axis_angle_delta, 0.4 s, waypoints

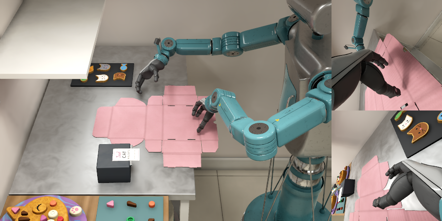R 683 -166 940, -3 99 -11, 79 -4 -61, 77, tips 15 1 124, 21 93 125, 4 92 125. L 477 46 917, 41 0 -91, -8 100 -3, 76, tips 15 -1 125, 21 -92 126, 4 -92 125. Base. Camera 572 1429 2015, 2 -80 -60, -100 -2 0

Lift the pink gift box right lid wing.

right position: 0.2 0.3 -0.3; rotation: 0.82 0.27 -0.50 2.0; gripper: 7.6; thumb: 0.0 0.1 0.0; index: 0.0 0.0 0.0; middle: 0.0 0.0 0.0
left position: -0.3 0.1 -1.0; gripper: 7.6; thumb: 0.0 0.0 0.0; index: 0.0 -0.1 0.0; middle: 0.0 0.0 0.0
base: 0.0 0.0 0.0
